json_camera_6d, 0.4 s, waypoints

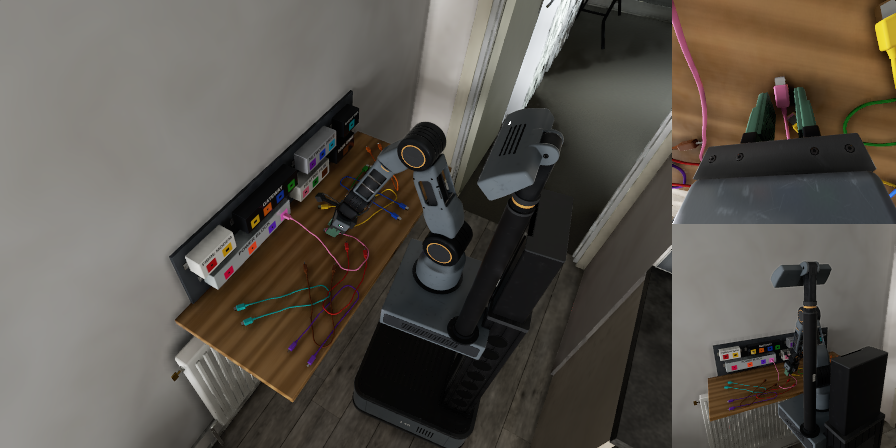R -10 16 1536, -43 51 74, 22 -74 64, 27. Base. Camera 2099, 0 -65 -76
{"arm": {"position": [-0.010, 0.016, 1.536], "rotation": [-0.875, -0.439, -0.201, 0.224, -0.738, 0.636], "gripper": 0.027}, "base": [0.000, 0.000, 0.000]}

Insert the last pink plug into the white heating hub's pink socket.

{"arm": {"position": [-0.009, 0.018, 1.538], "rotation": [-0.876, -0.439, -0.200, 0.224, -0.738, 0.637], "gripper": 0.000}, "base": [0.000, 0.000, 0.000]}
